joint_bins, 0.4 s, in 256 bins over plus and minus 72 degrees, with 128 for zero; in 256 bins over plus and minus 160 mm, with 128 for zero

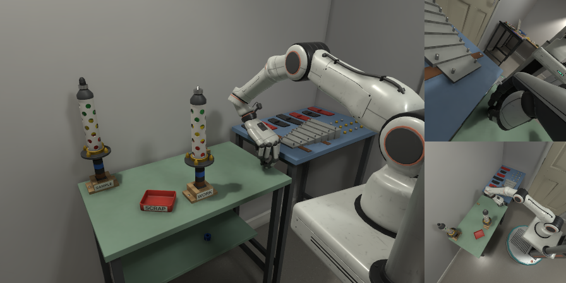R joints -2 68 57 -48 112 128, 645 -47 751, -1 -1 -100, -93 -36 1, 5, tips 22 55 176, 35 82 178, 8 80 177, -14 58 84, -30 58 76. Torso joints 526. Base. Camera -230 553 1330, 84 -34 -42, -38 -93 0

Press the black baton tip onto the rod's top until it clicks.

122 114 139 123 131 120 0 128 128 128 128 127 127 128 128 128 127 129 126 128 129 127 128 128 128 128
